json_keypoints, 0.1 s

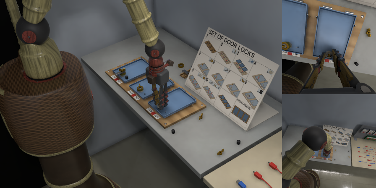R 477 -154 878, 0 0 -100, 47 -88 0, 27. Base. Camera 86 -1443 1959, 19 77 -61, 95 -31 -10
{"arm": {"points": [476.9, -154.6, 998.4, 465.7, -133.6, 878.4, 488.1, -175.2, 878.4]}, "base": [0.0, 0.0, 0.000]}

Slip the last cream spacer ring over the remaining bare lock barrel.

{"arm": {"points": [476.8, -154.5, 989.8, 472.2, -145.5, 869.8, 481.7, -163.2, 869.8]}}
